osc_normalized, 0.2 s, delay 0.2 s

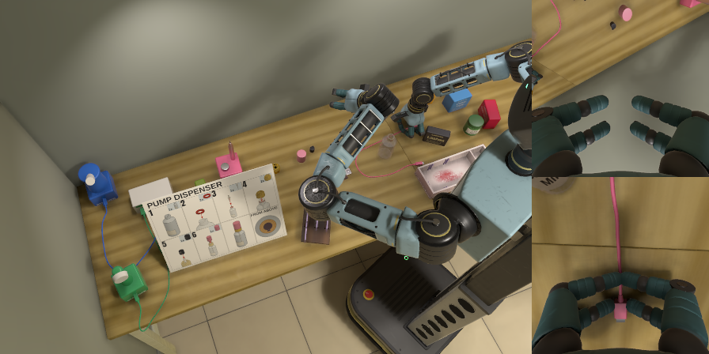R 432 -267 -4, -2 6 -100, 95 -32 -4, 0, tips 19 -5 110, 19 7 111, -19 14 109, -19 -14 109. L 533 3 315, 60 -16 -78, 63 70 34, 24, tips 19 20 109, 19 -21 110, -19 -20 109, -19 20 109. Base. Camera 33 720 1472, 36 -29 -89, -66 -75 -3

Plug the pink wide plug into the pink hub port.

[0.004, 0.003, 0.119, 0.000, 0.000, 0.000, 0.95, 0.000, 0.000, 0.000, 0.000, 0.000, 0.000, 0.000, -0.007, 0.001, 0.000, 0.007, 0.001, 0.000, 0.000, 0.000, 0.000, 0.000, 0.000, 0.57, 0.000, 0.000, 0.000, 0.000, 0.000, 0.000, 0.000, 0.000, 0.000, 0.000, 0.000, 0.000, 0.000, 0.000, 0.000]
